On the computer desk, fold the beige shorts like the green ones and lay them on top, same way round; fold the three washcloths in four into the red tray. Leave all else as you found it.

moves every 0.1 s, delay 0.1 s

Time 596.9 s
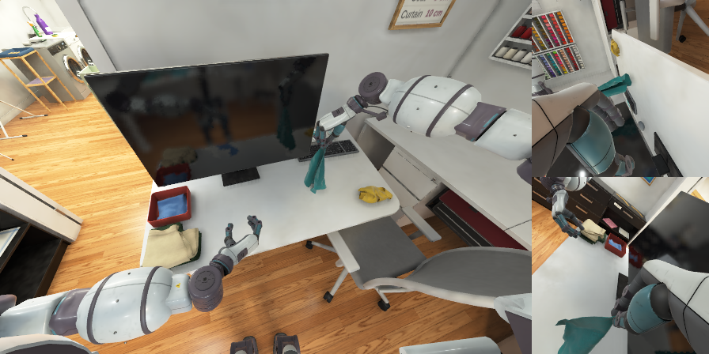C549 R560618394499600508400499492000t521552653i530563655m510560654e644556301 L477659323474533591404500473055t521480653i530404655m506404654e357615242 E495548

R464490485498495500500e490497511
R464493486498496500500e491498511
R463493486498497500500
R463493486498497500500
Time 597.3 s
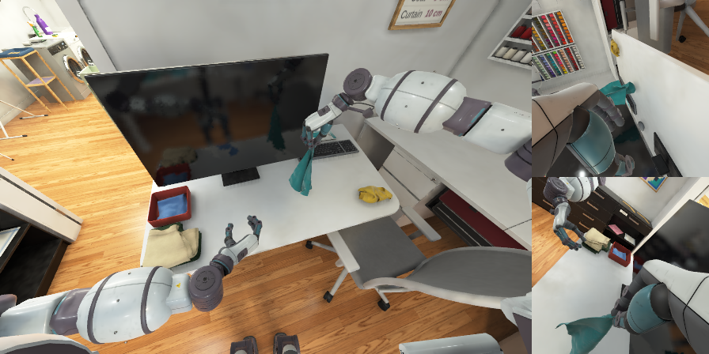C549 R545614388499600505401499487000t521552653i530563655m510560654e640555306 L477659322474534591404500473055t521480653i530404655m506404654e357615242 E495548

R463492486499497500500
R463492486499496500500
R463494486498497500500e485496514
R462494487498497500500e484495515
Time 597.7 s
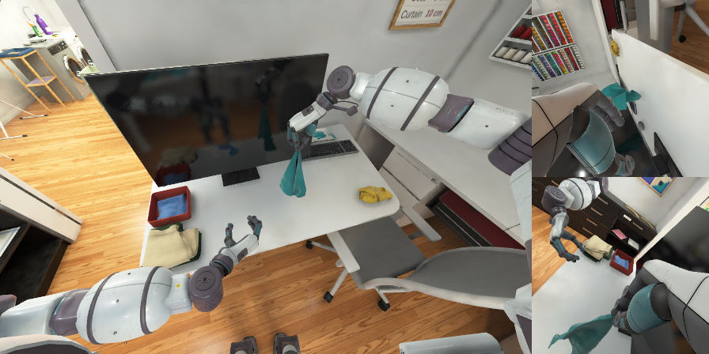C549 R529611382499600503402500482000t521552653i530563655m510560654e634555311 L477659322474533591404500473055t521480653i530404655m506404654e357615242 E495548

R461495487499497500500e482496515
R460497486499496500500e481499516
R460496487499497500500
R461497487499497500500
